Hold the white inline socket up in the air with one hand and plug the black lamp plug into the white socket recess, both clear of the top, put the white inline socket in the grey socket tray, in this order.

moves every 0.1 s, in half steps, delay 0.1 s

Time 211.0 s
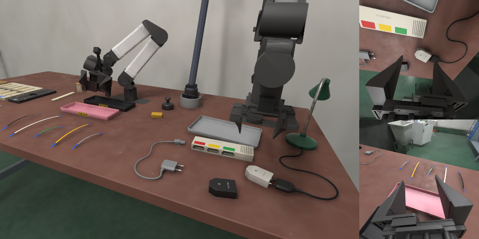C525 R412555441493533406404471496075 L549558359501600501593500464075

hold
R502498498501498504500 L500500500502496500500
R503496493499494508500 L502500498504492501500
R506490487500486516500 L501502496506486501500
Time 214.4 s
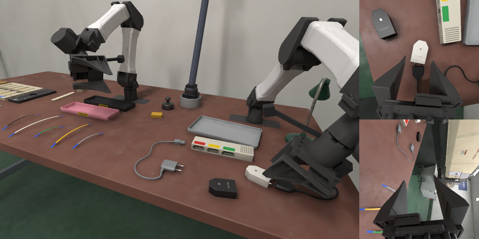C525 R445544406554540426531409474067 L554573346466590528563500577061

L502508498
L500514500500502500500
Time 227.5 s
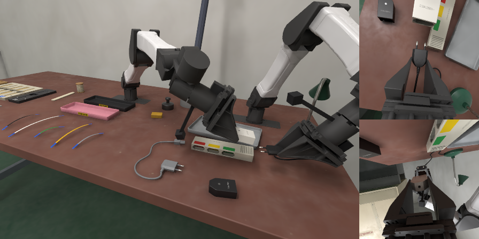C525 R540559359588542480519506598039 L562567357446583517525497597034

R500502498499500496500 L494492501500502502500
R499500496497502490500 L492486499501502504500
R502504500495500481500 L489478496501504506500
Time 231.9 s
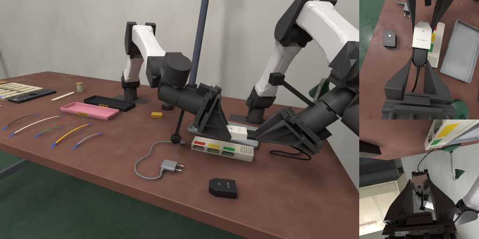C525 R536559360593531479520506598039 L548558359439577518528500596034

L484496504
hold
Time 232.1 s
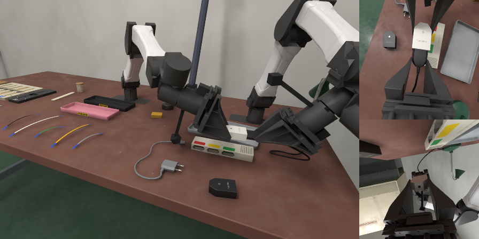C525 R536559360593531479521506598039 L547558359439577518529500596034

L490494503
hold
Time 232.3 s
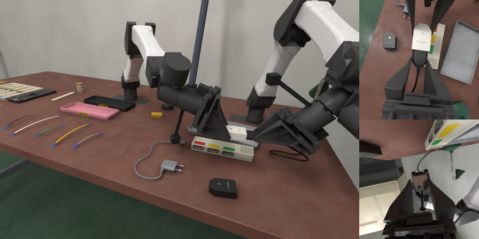C525 R535559360593531478521506598039 L546558359439577518529500596034

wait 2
R517480506493496495500 L479486511505500507500
R534470513489490492500 L464478515508500511500
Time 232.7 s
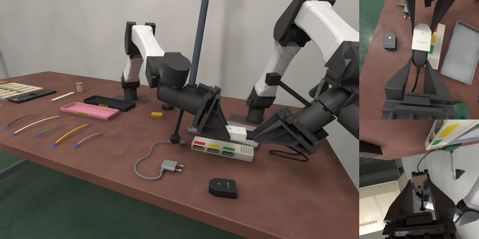C525 R536559361593530479520506598039 L546558359439577518529500596034

R547462517486488490500 L452470519511500517500
R562456525482484488500 L441462525511502523500
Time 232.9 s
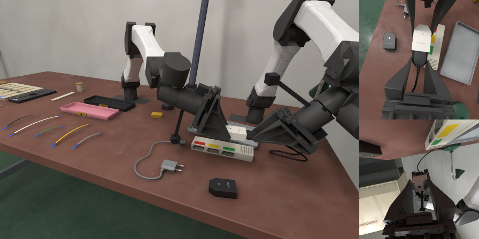C525 R536559361593530479520506598039 L545558359439577518528499596034

R576450533480480487500 L429456529514504526500
R589442542477476483500 L422448534515504532500
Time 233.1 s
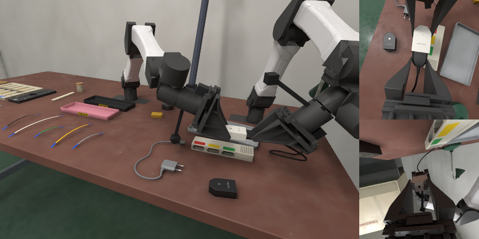C525 R537558361593529479520506598039 L545558359439577518528499596034

R602438550473472482500 L418442536517502536500
R616430558469468480500 L411434539520502542500
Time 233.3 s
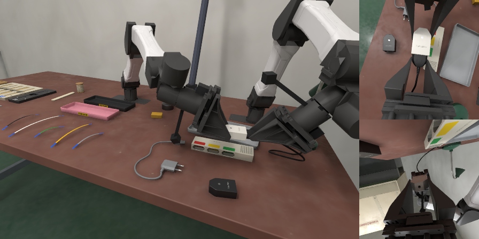C525 R537558361594529480520505598039 L544558360438577519528499596034

R627424566467466479500 L401428543523504545500
R636420573464462477500 L396422546525504549500
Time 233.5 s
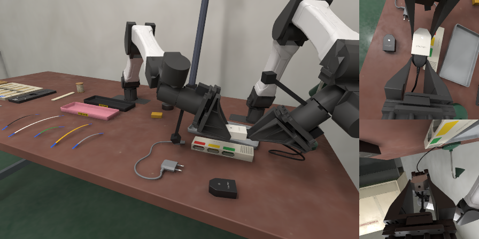C525 R537558361594529480519505598039 L543557360438576519528499596034

R638420575 L396420548526504551500
R636420575464462477500
